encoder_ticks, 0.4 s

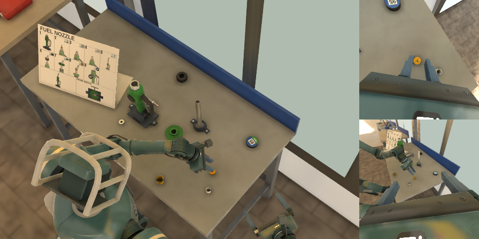R joints 21 54 14 94 -62 90 -64, 451 -337 327, 32 89 -33, 94 -27 19, 110. L joints 38 12 -50 95 -151 79 15, 510 -19 75, 41 -33 -85, -63 -78 0, 30. Torso joints 343. Base. Camera -38 -640 1826, 29 43 -86, 74 -67 -8
2285,2660,2203,3122,1338,3067,1314,110,2480,2182,1475,3134,331,2949,2224,30,343,0,0,2048

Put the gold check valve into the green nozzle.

2286,2660,2203,3122,1338,3067,1314,110,2472,2178,1468,3105,323,2917,2216,19,343,0,0,2048
